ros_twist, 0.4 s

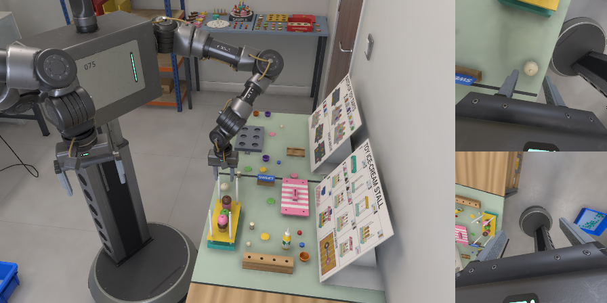R 415 -260 436, 0 0 -100, -47 -88 0, 110. L 347 251 61, 1 0 -100, -84 -54 -1, 50. Base. Camera 1069 -507 1019, -53 58 -62, 74 67 -2

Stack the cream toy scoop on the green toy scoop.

right_twist: {linear: {x: 0.000, y: 0.000, z: 0.000}, angular: {x: 0.00, y: 0.00, z: 0.00}}
right_gripper: {position: 0.110}
left_twist: {linear: {x: 0.003, y: 0.001, z: -0.071}, angular: {x: 0.00, y: 0.00, z: 0.00}}
left_gripper: {position: 0.050}
cmd_vel: {linear: {x: 0.000, y: 0.000}, angular: {z: 0.000}}
